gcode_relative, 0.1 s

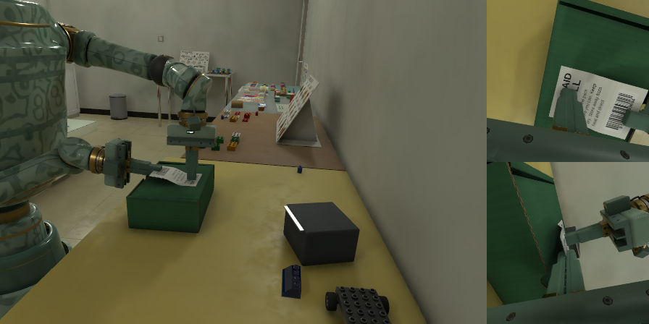R 453 -19 875, 99 2 -11, 11 2 99, 0. L 541 -19 871, 1 -13 -99, -100 -6 0, 0. Base. Camera 731 -756 1176, -8 94 -33, 99 10 5

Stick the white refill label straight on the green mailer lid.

T1 G91 G1 X0.0 Y0.0 Z0.0 A0.0 B0.0 C0.0 S10.2
